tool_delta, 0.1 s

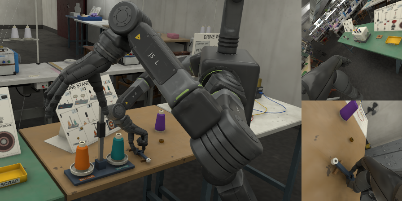R -3 690 1304, 17 94 -29, 85 0 52, 9, tips 15 29 124, 15 63 125, 7 44 68, -10 40 60, -21 40 55. L -141 259 666, 0 100 1, 99 -1 15, 96, tips 15 12 123, 21 -106 124, 4 -106 125, -13 -107 122, -28 -104 102. Base. Camera 711, 2 32 95, 100 -7 0

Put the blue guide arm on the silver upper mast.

R499500497500500500491t501515495i502485495m500500497r500500499l500501498 L500500500 B500500500
